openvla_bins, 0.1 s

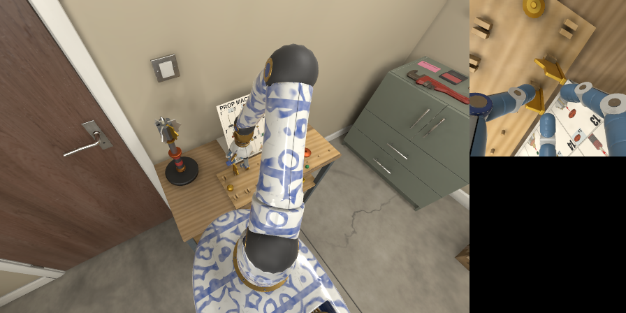R 20 17 913, -5 50 86, -48 -77 42, 32, tips 0 -24 146, 21 12 147, -21 12 147. Base. Head -29 54. Camera 867, 0 -58 -81

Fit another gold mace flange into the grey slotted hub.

127 131 129 128 128 128 57 128 128 128 128 128 128 128 128 128 128 128 128 128 128
